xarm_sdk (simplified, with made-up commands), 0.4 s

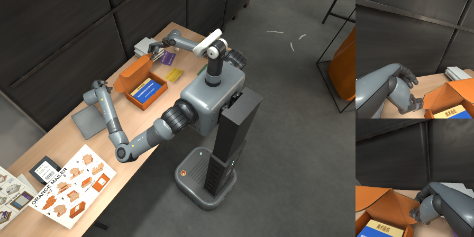R 650 -147 1071, -6 71 -70, 100 4 -5, 0, tips 16 39 123, 24 53 125, 6 54 124, -13 53 120. L 642 215 1121, 0 -71 -71, -100 -4 4, 36, tips 17 -21 123, 26 -73 124, 6 -74 124, -15 -74 121. Base. Camera -306 580 2237, 37 -36 -86, -74 -67 -4
right.set_servo_cartesian([650.3, -147.1, 1070.7, -176.3, -45.1, 89.6])
right.set_gripper_position(0)
right.move_thumb(16.5, 39.4, 123.1)
right.move_index(24.0, 52.9, 124.7)
right.move_middle(5.6, 53.5, 124.4)
right.move_ring(-13.1, 52.7, 120.3)
left.set_servo_cartesian([642.0, 215.4, 1120.7, 176.5, -45.0, -85.2])
left.set_gripper_position(319)
left.move_thumb(17.1, -21.2, 123.3)
left.move_index(25.9, -73.2, 124.5)
left.move_middle(5.6, -74.2, 124.5)
left.move_ring(-15.0, -74.4, 121.3)
base.move(0.0, 0.0, 0.0)

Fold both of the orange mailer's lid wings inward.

right.set_servo_cartesian([650.0, -146.9, 1070.8, -176.2, -45.1, 89.5])
right.set_gripper_position(2)
right.move_thumb(21.0, 67.4, 109.2)
right.move_index(22.0, 35.1, 116.1)
right.move_middle(5.6, 50.1, 123.0)
right.move_ring(-13.0, 48.1, 118.1)
left.set_servo_cartesian([637.5, 210.2, 1115.7, 175.0, -45.1, -81.6])
left.set_gripper_position(329)
left.move_thumb(17.1, -20.0, 123.3)
left.move_index(25.9, -73.3, 124.4)
left.move_middle(5.6, -73.4, 124.8)
left.move_ring(-15.2, -74.3, 121.3)
